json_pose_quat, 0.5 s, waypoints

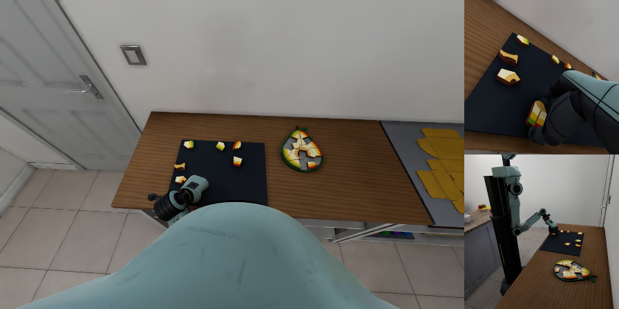R 379 178 878, 0 0 -100, 95 -31 0, 35, tips 20 18 149, 20 93 150, 8 52 89, -13 48 79. Base. Camera 100 5 1632, 55 4 -83, 7 -100 0
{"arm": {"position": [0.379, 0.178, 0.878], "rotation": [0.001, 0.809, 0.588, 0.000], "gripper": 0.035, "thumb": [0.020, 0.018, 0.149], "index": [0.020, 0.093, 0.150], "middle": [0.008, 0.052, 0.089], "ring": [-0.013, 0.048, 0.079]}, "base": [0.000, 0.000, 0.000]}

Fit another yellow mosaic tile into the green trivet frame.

{"arm": {"position": [0.379, 0.178, 0.891], "gripper": 0.019, "thumb": [0.020, 0.033, 0.147], "index": [0.021, 0.080, 0.148], "middle": [0.008, 0.052, 0.081], "ring": [-0.013, 0.048, 0.072]}}
